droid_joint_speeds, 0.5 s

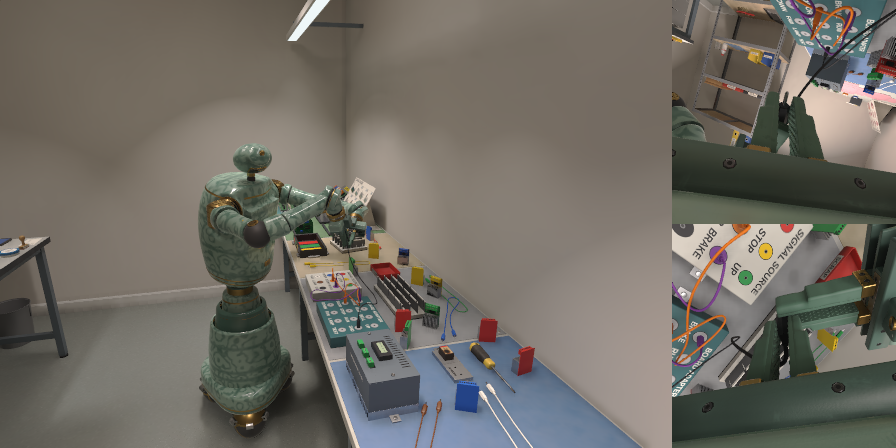R joints 99 41 -69 92 127 -101 84, 578 -148 236, 17 41 -90, -1 91 42, 10. L joints 86 12 -70 73 127 -57 -24, 576 -129 215, 1 -91 -42, 99 5 -10, 11. Torso joints 253. Base. Camera 959 -1551 730, -28 92 -28, 96 29 -1

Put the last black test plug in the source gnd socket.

[0.00, 0.00, 0.00, 0.00, 0.00, 0.00, 0.00, 1.00, 0.00, 0.00, 0.01, -0.01, 0.03, -0.04, -0.01, 0.76, 0.000, 0.000, 0.000, 0.000]
